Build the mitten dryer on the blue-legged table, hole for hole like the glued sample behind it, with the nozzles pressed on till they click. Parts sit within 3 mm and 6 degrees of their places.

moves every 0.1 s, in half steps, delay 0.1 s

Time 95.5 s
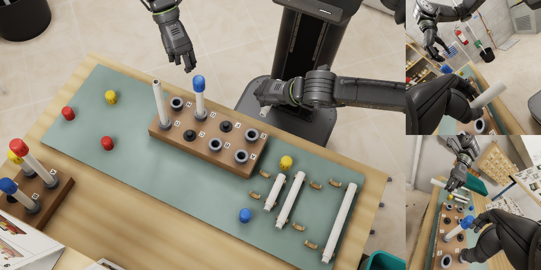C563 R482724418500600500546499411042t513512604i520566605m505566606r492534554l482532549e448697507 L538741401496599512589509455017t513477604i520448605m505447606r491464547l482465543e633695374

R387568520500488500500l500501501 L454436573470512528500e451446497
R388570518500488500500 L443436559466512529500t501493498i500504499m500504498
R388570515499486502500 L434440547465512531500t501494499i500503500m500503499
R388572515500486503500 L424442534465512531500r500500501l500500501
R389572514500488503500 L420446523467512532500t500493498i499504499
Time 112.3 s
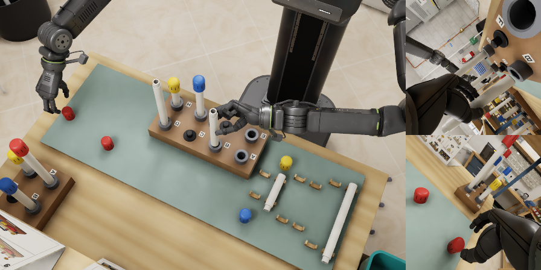C563 R392766413501600500460500408042t512512604i520566605m505566605r492534555l482533550e449710488 L503746381414511450551500414017t513477604i520447606m506447605r492464548l482465543e626727380

L505496504
R504498501
hold
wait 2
R503516502 L505500504
R503536502
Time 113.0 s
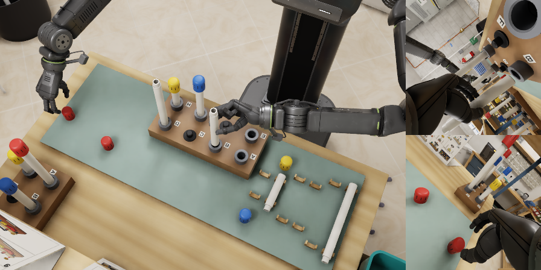C563 R392767413500600500460500408042t512512604i520566605m505566605r492534555l482533550e449710488 L504746381414511450551500414017t513477604i520447606m506447605r492464548l482465543e626726379

R504552501 L505502507500500503500
R504556501t500503500i500498500m500498500 L505502507
R504546501t500505500i500495500m500495500 L503504505500500503500
R503534502t500505500 L505504504
R504518501t500505500i500496500m500495500 L503506502
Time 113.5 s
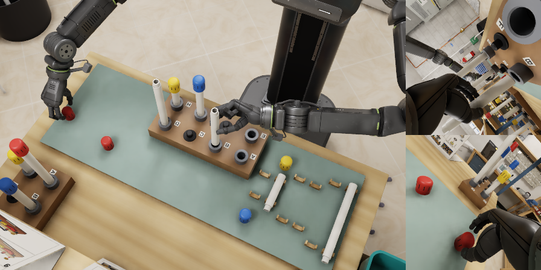C563 R392778413501600500460500408034t512515604i520562605m505562605r492534555l482533550e451715485 L504747382414510450551501414017t513477604i520447606m506447605r492464548l482465543e627730381

Rt500504500i500496500m500496500 L503506502e501532518
Rt500504500i500496500m500496500 L503506502e501532518
Rt500504500i500496500m500496500 L503506502e499528517
Rt500504500i500496500m500496500 L503506502e497522513
Rt500502500i500501500m500499500 L503506502e498518512
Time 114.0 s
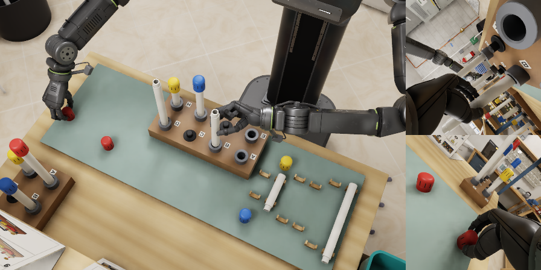C563 R392779413501600500460500408026t512519605i520558605m505558605r492534555l482533550e451716484 L504749382414510450551501414017t513477604i520447606m506447605r492464548l482465543e627735384

Rt501506499i500499500m500498499r500500499l500500499 L502504501e498516509
Rt501508498i500498499m500498499r500500497l500500498 L503504502e498514509
Rt501509498i500496499m500496499 Le498510506
Rt500508498m500495499l501500498 L502500501
Rr500500498l501500498
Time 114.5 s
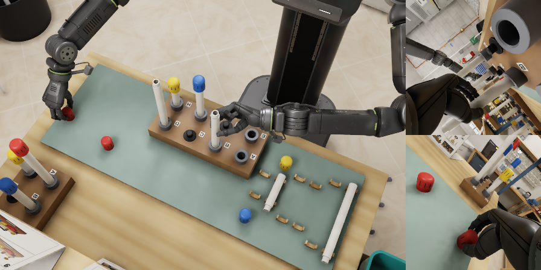C563 R392779413500600500460500408025t513521604i520558605m505558605r492534553l482533548e451716484 L504750382414510450550501414017t513477604i520447606m506447605r492464548l482465543e628738386

Ri499496499r500500498
Rr500500498l500500498 L503498502
hold
R503490502t501514497i499493499m500493498r500501498l500501499 L503504502t502485496i499506498m499506498r500500501l500501501
R503476502t502522494i499489498m500489496l500501499 L503512502t503478493i499510497m499510496
R510458500499498502500t502524492i499488497m500488495l500501499 L503522502t503476491i499512496m499511495r499500500
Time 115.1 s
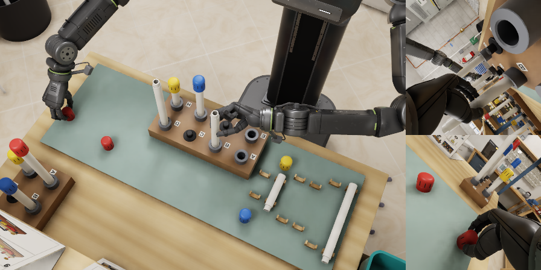C563 R392779413500600500460500408024t513520604i520558605m505557605r492534550l482533545e451716485 L504750382414510450551501414017t513477604i520447606m505447605r492464548l482465543e627738386

R522442497499492502500t502524492m500487495r499501498l500501498 L503526502t503476491i498512496m499512495r500500499
R543428494500488500500i498488497 L503526502t501488496i499506498m500506497
R564418490500482500500e486458543 L503520502t500501500i499500500m501500500r501500500
R581410485500480500500r500501499l500501499 L503512500t500501500i500499500m501499500
R592408484501478498500 Lt500502500i500498500m500498500
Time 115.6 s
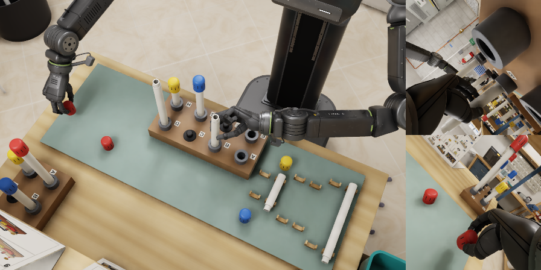C563 R397767412500600500466500406023t513521605i520557605m506557605r491535548l482534543e449710492 L504756382414510450550501414017t513477604i520447606m505447605r492464548l482466544e627745392

R598406483500478497500 L509500505t500502500i500498500m499497500
R599406482500476497500 L521498512t500502500i500497500m500497500
R599404482498476499500 L533494519502498497500t500507500i500492500m500492500r499500501l500500501
R601404483501476498500 L543492524509498492500t500505500
R601404483501476498500 L548490513518496487500m500495500r500502505l501501504e525368420
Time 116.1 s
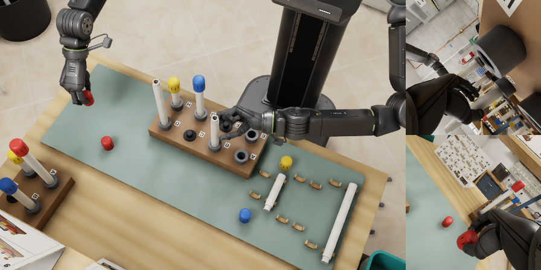C563 R417747408500600500481500402023t513521605i520557606m506557605r492536547l482535543e448702500 L507756384414511449551501414025t513480604i520443606m505442605r492464548l482466544e630744391

R599406482501476498500 L552494496527494478500l500501503e517352424
R599406482501476498500 L550498476532490472500t500499500i500501500m500501500r500501503l500500503e511364442
R599406482500476500500 L546500465533488468500r500500502l500500502
R598404483500476500500 L541502461535488469500r500500502
R599404485500476497500 L538502459535488469500
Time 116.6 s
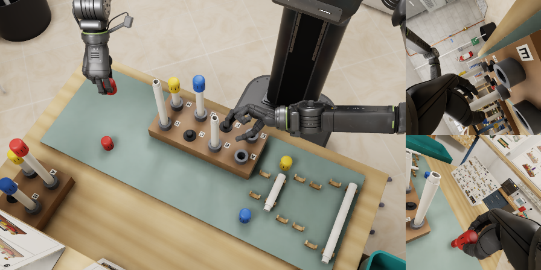C563 R437728404499600500498500400023t513521605i520557606m506557605r492536547l482535543e448698499 L517756382420533449556508418033t513483604i520438606m505438605r492466553l481466548e634717377

R598406483500478497500e501472460 L536502457535490469500r500500502l500500501e499450492
R592414484501478498500e503464461 L534500458535490469500
R584422485500480500500e504454463 L532500459535490469500e495430493
R574434487500482500500e505450471 L532500459535488469500l501501501
R564452490500486500500e506456477 L534502458533488468500
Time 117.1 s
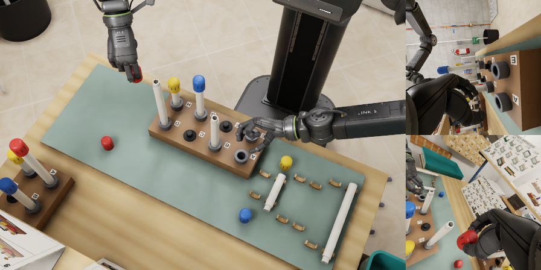C563 R457709400500600500515500401023t513521605i520557606m506557605r492536547l482535543e448691492 L524758373435562456565515425032t513483604i520439606m505439605r492466556l482467549e635702375

R553472491501488498500e505468481 L532502457535488469500
R538494494e503486487 L532502457535488469500
R522510497498494499500e501498496 L532504457535488469500
R510512500 L532502457534490471500
R503508502 L532504457534490471500
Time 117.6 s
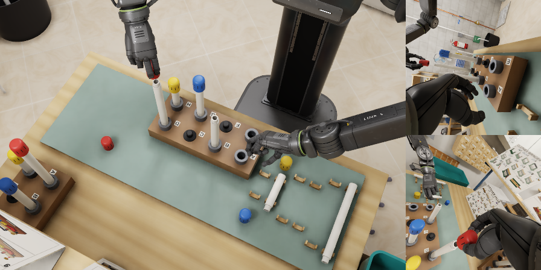C563 R467704398500600500523500403023t513521605i520557606m506557605r492536547l482535543e448685490 L533760363457586472576517437032t513483604i520439606m505439605r492466556l482468550e632691374

R503502502500500500500 L532504457535490469500
L532506457533488468500
L531508455533488468500
L529512457532488469500
L527518460534490471500
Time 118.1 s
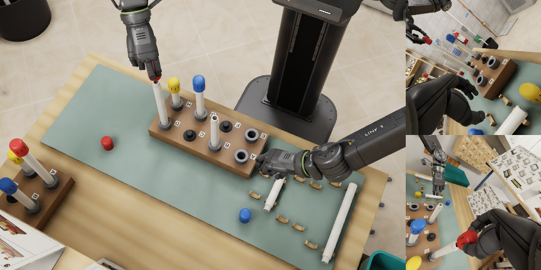C563 R467705398500600500523500403023t513521605i520557606m506557605r492536547l482535543e448685490 L539762355477597491583515446032t513483604i520439606m505439605r492466556l482468550e626688373

L525528466532490472500
L517530475527492476500
L510528487515494484500
L502518497507496491500
L502510501502498497500
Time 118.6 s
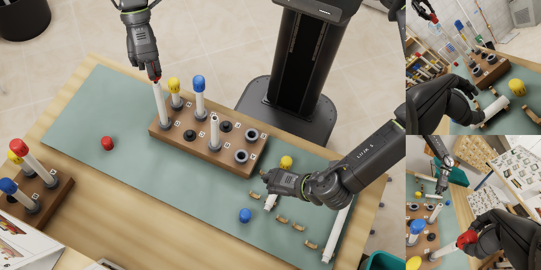C563 R467705398500600500523500403023t513521605i520557606m506557605r492536547l482535543e448685490 L544767349496599512589509455032t513483604i520439606m505439605r492466556l482468550e616693373

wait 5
L502500501
hold
hold
hold
R502506501 L500518503
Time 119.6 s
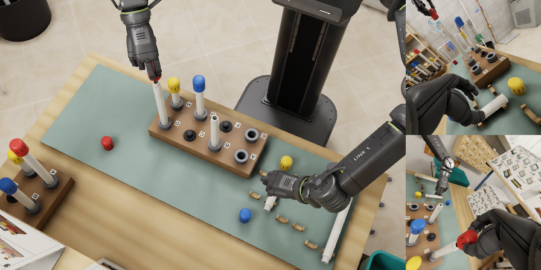C563 R467705398500600500523500403023t513521605i520557606m506557605r492536547l482535543e448685490 L544769349497599513589509455032t513483604i520439606m505439605r492466556l482468550e615694373

R500514503 L500538503
R500522503 L498554503
R503524502 L498556503t500497500i500505500m500503500
R503522502 L496548505t500495500i500507500m500505500
R503518502 L499534504m500505500
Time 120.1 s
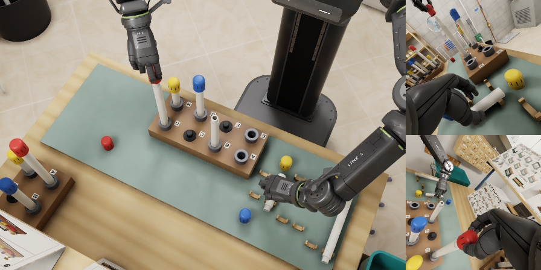C563 R467709398500600500523500403023t513521605i520557606m506557605r492536547l482535543e448687491 L543778349497599514589509455029t513482604i520441606m505440605r492466556l482468550e613700373

R502514501 L500518503t500496500i499507499m500505500
R502514501 L503508502t500496500i500507499m500505500
R502516501 Lt500496500m500505500
R503520502 Lt500501500i500501500m500505500
R503522502 Lt500498500i499502500m500501500
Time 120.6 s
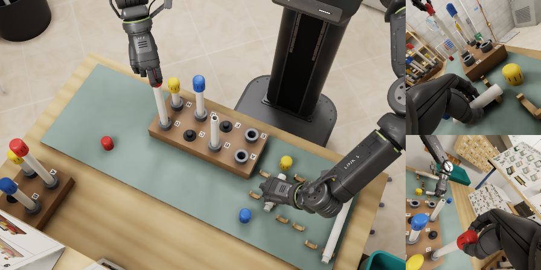C563 R467713398500600500523500403023t513521605i520557606m506557605r492536547l482535543e448688491 L543781349497599513589509455018t513478605i521448606m505447606r492466556l482468550e611703373

R503522502 Lt501489497i498506498m500504498r500500499l500499499
R503522500 Lt502479493i498510496m500507496r500500497l500500498
R502524501 Lt502475491i498513495m500511495
R500524500 Ll501500498
Li498514495m499511495r500500498l501500498
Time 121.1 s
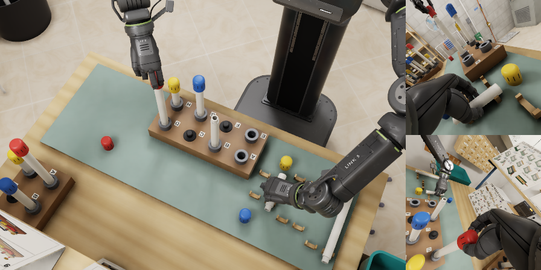C563 R468715398500600499523499403023t513521604i520557605m506557605r492536547l482535543e448689492 L543781349497599513589509455016t513476604i520448605m506448605r492466553l482467548e611703373

Lr500500498
Lr500500498l500500498
hold
Lr500500498l500500498
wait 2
L498500499r500499498l500499499
L497500498
hold
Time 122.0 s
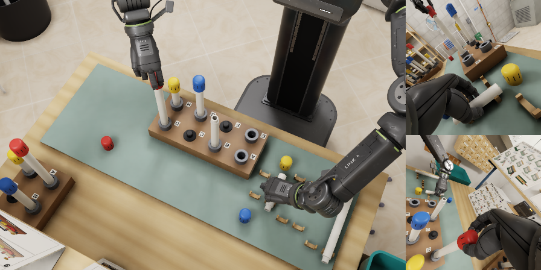C563 R468715398500600499523499403023t513521604i520556605m506557605r492536547l482535543e448689492 L543781349497599513589509455016t513476604i521448605m505448605r492466549l482467544e611703373

hold
Lr499499499l500499499
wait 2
R500514503t501513497i499494498m499494498 L499484502499500502500t501481494i498511496m499509496r500499499
R500506503t499500500i500499500m500499500 L500468503495502503500t501485495i498509497m500508497
R499502502t500499500i500501500m500501500 L499454507484504510500t501487496m500506497
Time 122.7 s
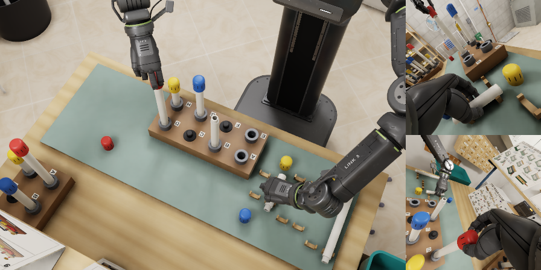C563 R468715398500600499523499403024t512520604i520556605m505557605r492536547l482535543e448689492 L543780349497599513589509455016t513476604i521448605m505448605r491464547l482465543e611703373

R500498503t500499500i500502500m501502500 L500446513472506519500t501488497i498507498m500506498
R503494502t501499500i500503500m500503500 L498444524464506525500t501489497m499505498
R505490504t501498500i500503500m500503500 L498444534462508528500t501490497
R503480502t500492500i500508500m500508500r500500501l500498502 L496448540461508530500i499506498m500504498
R503466500t500494500r500498505l500499502 L493454543462508528500t501491498
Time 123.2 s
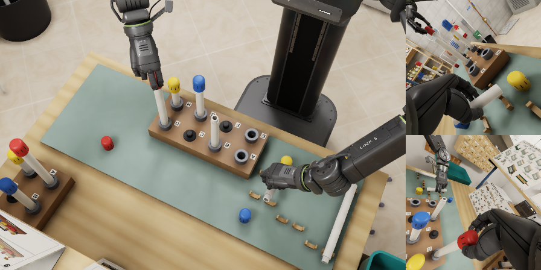C563 R467715398500600500523500403031t513517605i520560605m506560605r492536547l482535543e448689492 L542769352482598491585511449017t512477604i520448605m505448605r492464547l482465543e623693373

R507452495500504500500l501498505 L491460547462508528500
R514446486500508500500r500499503l500500503 L490462548462508528500m500503499
R527460466500514500500r500500502l500499502e508472458 L490466551462510528500i500505499
R542484444500518500500r500500502l500500501 L489468552461510530500
R556516427500522500500l500500501 L489472552461508530500r500500501
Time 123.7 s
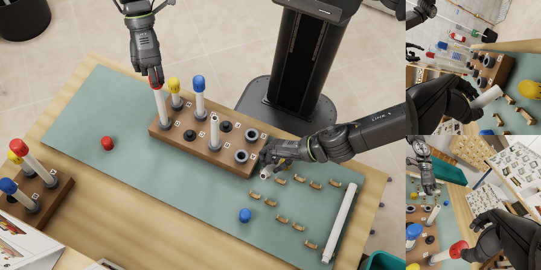C563 R470706395500600500518500402042t513512605i520567605m506567605r492534552l482533547e449686487 L539761361461586466580512441017t512478604i520448606m506448605r492464547l482465543e635687375

R564540413499526502500r500500502l500500501 L488474554462508528500t502491498
R569558407499528502500r500500502l500500501 L488474554462508528500
R572566404499530502500l500500501 L486476556462508528500
R573572405497530500500l501500501 L486476556462508528500
R572574407497530500500e551514395 L486478556461508530500
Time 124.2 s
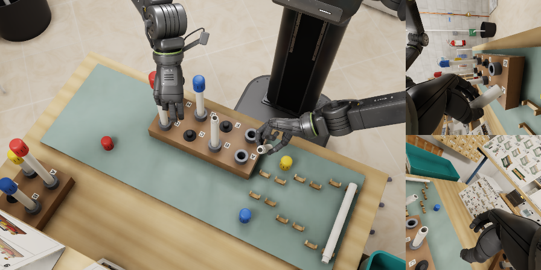C563 R483716375500600501498501400043t513512605i520567605m506567605r492534555l482533549e453684469 L535754372443562447574510433017t513478604i521448606m506448605r492464548l482465543e638687376

R572576407497530500500e560516397 L486478556461510530500e507546498
R569574407497530500500l500500501 L486480556459510529500e510560497
R570572410497530500500 L486484556460508527500
R566568414497528500500 L485488554462508528500
R558562424497526500500 L485504547464508525500e493572502
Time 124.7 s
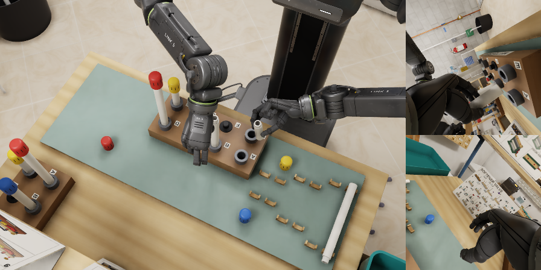C563 R498731355501600501476501403043t513512605i520567605m506567605r492534555l482533550e466688447 L531749383429531437568504426017t513478604i521448606m506448605r492464548l482465543e639695375

R550556435499522502500 L488520537470506522500e498580506
R541544446498518503500 L494528523480504515500
R535536456496514502500 L497526513
R525526469497512500500 L499516507
R516520480 L499508504
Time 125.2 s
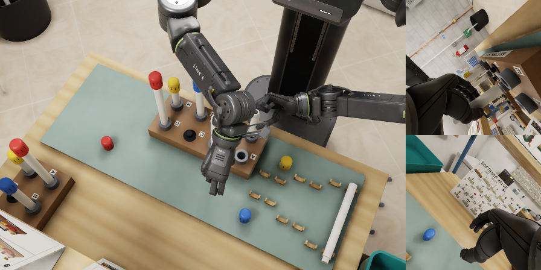C563 R508742342500600501463501407043t513512605i520567605m506567605r492534555l482533550e482693433 L529753388424511436565500424017t513478604i521448606m506448605r492464548l482465543e638708376

hold
R504504498
R502500501
hold
hold
hold
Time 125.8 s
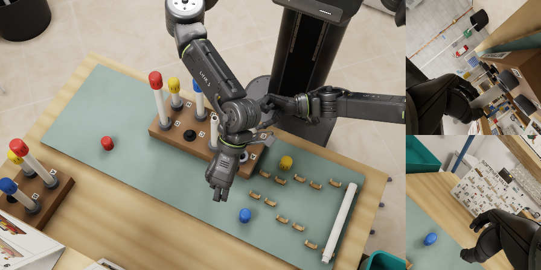C563 R509744339500600500460500408043t513512605i520567605m506567605r492534555l482533550e486695430 L529754388424511436565500424017t513478604i521448606m506448605r492464548l482465543e638709376

hold
R496498505
L501498506
R496500505
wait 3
L499500502501500498500
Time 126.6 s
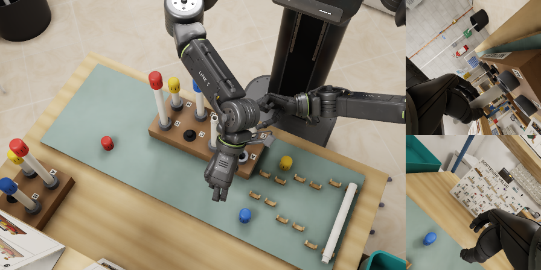C563 R509744339500600500460500408043t513512605i520567605m506567605r492534555l482533550e486695430 L529753389424511436565500424017t513478604i521448606m506448605r492464548l482465543e638709376

L498500503504500498500
L498500503506500499500
L499502504506500499500
L499504504
L499506504
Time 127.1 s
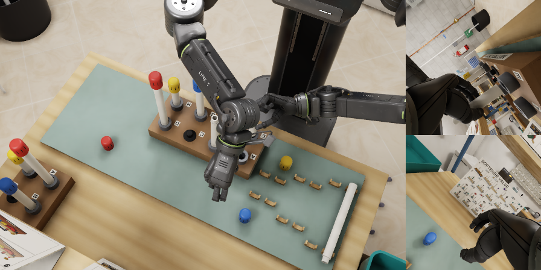C563 R509744339500600500460500408043t513512605i520567605m506567605r492534555l482533550e485695430 L529754389424514436565502424017t513478604i521448606m506448605r492464548l482465543e638709376

L499506504
L500508503
L500508503
L500508503
L500506503
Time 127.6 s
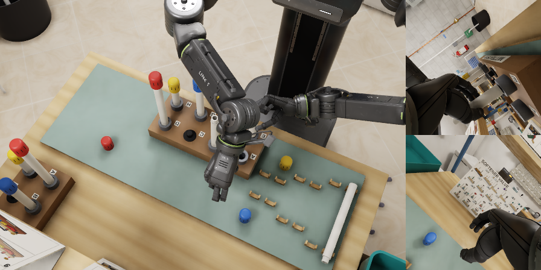C563 R509744339500600500460500408043t513512605i520567605m506567605r492534555l482533550e485695430 L529756389424514436565502424017t513478604i521448606m506448605r492464548l482465543e638710376

L499506502
L499506502
L500506503
L500504503
hold
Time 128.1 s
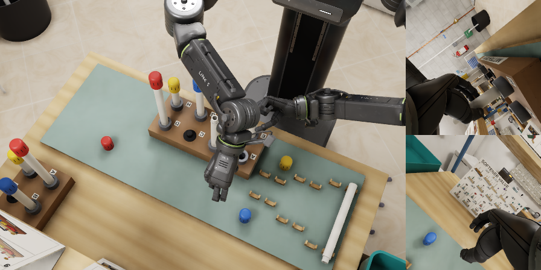C563 R509744339500600500460500408043t513512605i520567605m506567605r492534555l482533550e486695430 L529757389424514436565502424017t513478604i521448606m506448605r492464548l482465543e637711377

hold
hold
L500508503t501487497i498508497m499505498
L499518504t502484496i498509497m499506498
L499526504m499507498r500500499
L500528503t501488497i499507498m500505498
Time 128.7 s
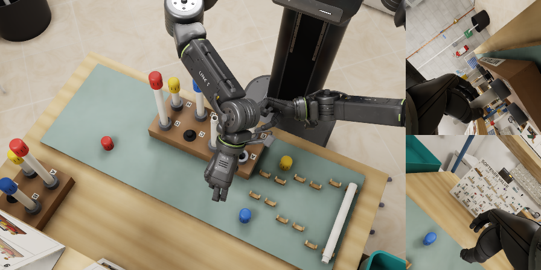C563 R509744339500600500460500408043t513512605i520567605m506567605r492534555l482533550e486695430 L529760389424514436565502424016t513477605i520449606m505448605r492464548l482465543e637713377

L500524503t500496499i500502499m500501499r500500499
L499516502t500501500i500499500m500499500r500500501e490506500
L499508502t500502500i500499500m500498500r500500501
L502502504t500502500i500498500m500498500
L511500512t500502500i500497500m500497500
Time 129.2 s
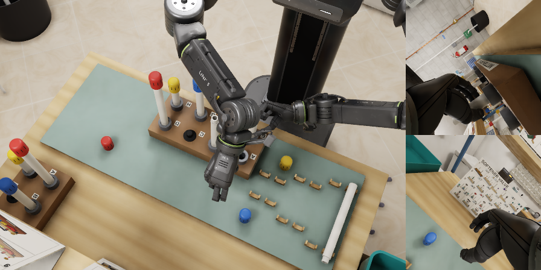C563 R509744339500600500460500408043t513512605i520567605m506567605r492534555l482533550e486695430 L529764389424514436565502424020t513479605i521447606m505446605r492464548l482465543e636715377

R500498503 L522496520501500498500t500505500i500493500m500494500r500500501l500500501
L533488532504498495500t500505500i500491500m500492500r500500503l501502502
L541476538510496490500t500503500r500502505l500501504
L536460526514494486500i499496500r500501503l500501503
L529450505519492482500t500499500i499500500m500501500e527438496
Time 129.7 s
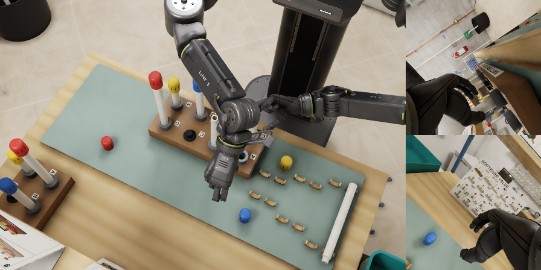C563 R509744339500600500460500408043t513512605i520567605m506567605r492534555l482533550e486695430 L535762394426519436566503425034t513484605i521438606m505438605r492465552l482467546e640714378

L528452474523492477500m500501500r500500502l500500501e536428500
L534460448528490474500l500500501e547428509
L542470431531488471500t500499500i500501500
L548476423532488469500r500500502l500500501
R507506501 L549480419532488469500l500500501
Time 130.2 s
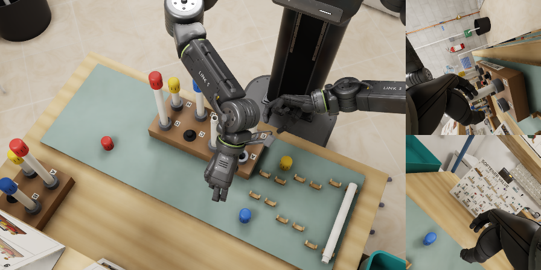C563 R509744339500600500460500408043t513512605i520567605m506567605r492534555l482533550e486695430 L543754385436544437572504430032t513483605i520439606m505439605r492466554l482467548e649700379

R514516496 L548482418532488469500l500500501
R525530492 L547482415532486469500r500501501l501501502
R531540487 L546482417532486469500r500501500
R533540488 L539482429527488476500
R529536490 L531488442522490479500e483448505
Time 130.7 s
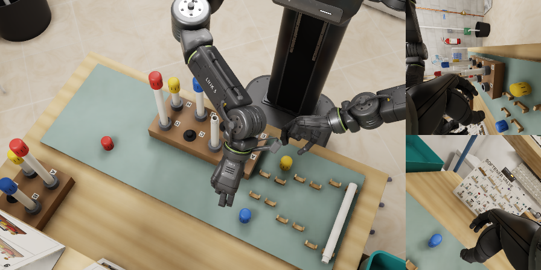C563 R514750337500600501460501408043t513512605i520567605m506567605r492534555l482533550e491699427 L555751366455572447579503438031t513483605i520439606m505439605r492466556l482468550e652677383

R525532492 L526492454518492481500e490476503
R523530490 L525496459513494480500e494488501
R525534492 L530494450517492478500e496496499
R529542490 L536492436523490475500e494504495
R525546492 L544492422528488471500e492516491
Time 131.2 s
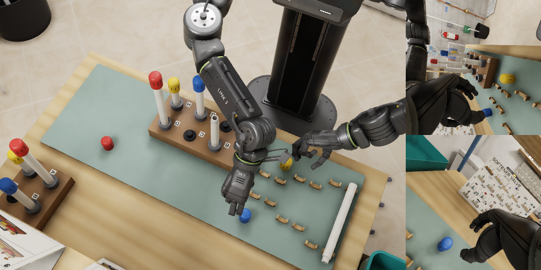C563 R519757334500600501460501408043t513512605i520567605m506567605r492534555l482533550e496702425 L561750357467583455581501442031t513483605i520439606m505439605r492467555l482468550e652674384

R519546492e539538493 L547496415532486469500e481522485
R511536496 L549502413532486469500e469528478
R504528501 L547508415532486469500e458536472
R502518504 L545518418531488468500e448546469
L543532424531488468500e435556466
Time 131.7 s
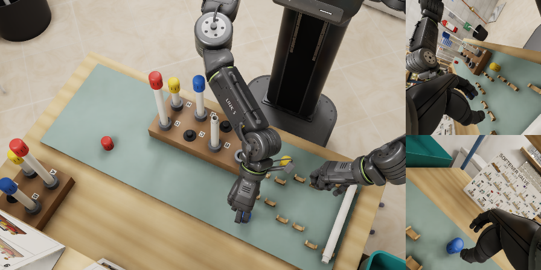C563 R522766333500600501460501408043t513512605i520567605m506567605r492534555l482533550e503708424 L572751339491596475586495449031t513483605i520439606m505439605r492467555l482468550e648678381

L538548433531488468500e421560468
L530560447529488470500
L519562464526490474500
L509558479520492478500
L503548493514494486500
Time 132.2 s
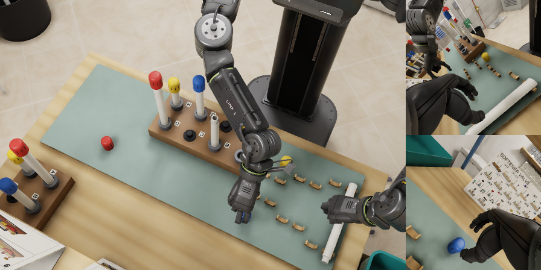C563 R522766333500600500460500408043t513512605i520567605m506567605r492534555l482533550e503709424 L580762327513599497588487454031t513483605i520439606m505439605r492467555l482468550e633690374

L501538498507496491500
L500524503
hold
hold
hold
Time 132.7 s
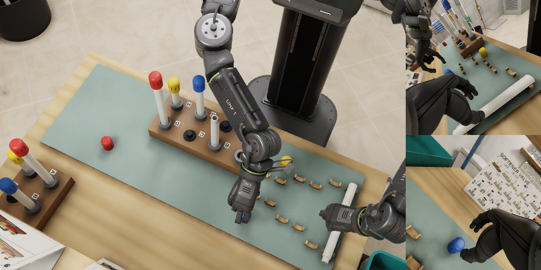C563 R522766333500600500460500408043t513512605i520567605m506567605r492534555l482533550e503709424 L581769326519598503588485456031t513483605i520439606m505439605r492467555l482468550e625696373

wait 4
L499496504
hold
hold
hold
R498518503 L502516504
R498536503 L506536502
R499554504 L507552501
R499556504t500503500i500497500m499498500 L508556499t500497500i500504500m500503500
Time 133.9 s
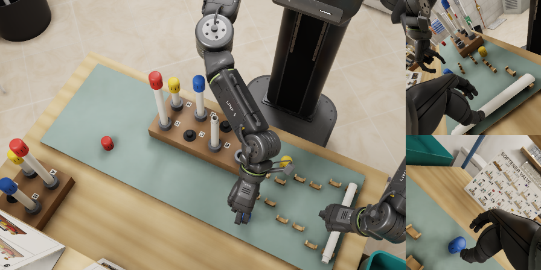C563 R522769333500600500460500408043t513512605i520567605m506567605r492534555l482533550e504710424 L581771326519598503588484456031t513483605i520439606m505439605r492467555l482468550e624698373

R499548504t500505500i500495500m499496500 L507548501t500495500i500506500m500505500
R499534504t500505500i500495500m500496500 L505534504t500495500i500506500
R501518506t500505500i500495500m500496500 L502518504t500495500i500506500m500505500
Rt500504500i500495500m500496500 Lt500495500i500506500m500505500
Rt500504500i500495500m500496500 Lt500501500i500506500m500505500
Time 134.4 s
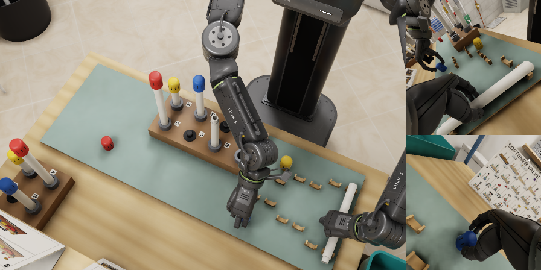C563 R522779333500600501460501408033t513516605i520562605m505563605r492534555l482533550e507716424 L582781325519598503588485456021t513478605i520445606m505444605r492467555l482468550e621705373

Rt500505500i500495500m500496501 Lt500501500i500501500m500505500
Rt500505500i500495500m500496501 Lt500495499i500504499m500501500
Rt500500499i499500500m500495500 Lt501487497i499505498m500502499r500500499l500499499
Rt500502499i500498499m500499499 Lt501482495i499508497m500504497r500500497l500500498
Rt501509498i499496499m500497499r500500499l500500499 Lt501482495i498509497m500506497
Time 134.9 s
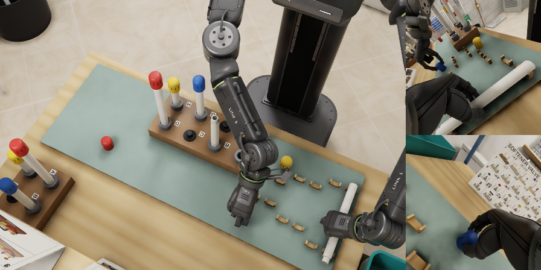C563 R522779333500600500460500408026t513518605i520557606m505557606r492534555l482533550e507716424 L582781325519598502588484456017t513477605i520448606m505447606r492467555l482467550e621705373

Rt501515497i499493498m500496498r500500497l500500498 Ll501500498
Ri499494499l501500498 Lr500500498l501500498
Rt501512497m500495498l501500498 Lr500500498
Ri499493498r500500498l501500498 Lr500500498l500500498
R499490504t501517495i499490497m500492497r500500498
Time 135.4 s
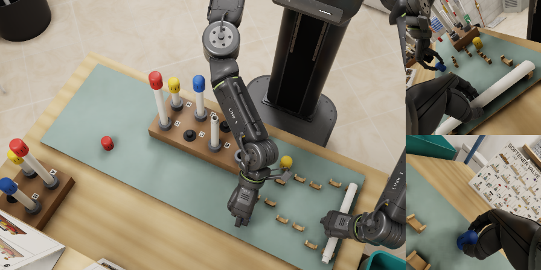C563 R522779333500600500460500408024t513521604i520557606m505558605r492534552l483533547e507716424 L582781325519598502588484456016t513476605i520448606m505447605r492467551l483467546e621705373

R499476504t502519495i499489497m500491497r500500498l500500498 Lr500500498l500500498
R496456512500498500500t502520494r500500498l500500498
R491438524500492500500r500500498
R482420542500486500500t502520494m499491497r500500498l500500498e414456521 Lr500499498l500499499
R473406563500482500500t503523493i498488497m499490496r500501498l500501498e393442532
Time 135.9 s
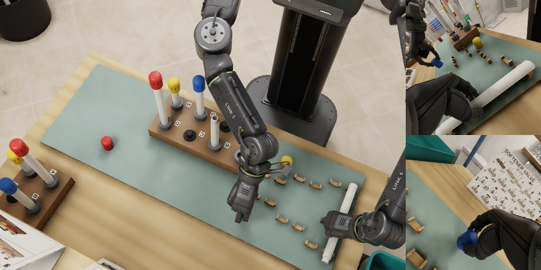C563 R522771335500600500463500407023t512521604i521556605m506557605r492534550l482533545e502713425 L582781325519598503588484456016t513476605i520448606m505447605r492467549l483467544e621705373

R468398579500478500500t503524492i498487496m499489496
R466396588501476498500
R463392591501476498500r499501499l500501499 Lr499499499l500499499
R463392591503476500500
R462392592503476500500
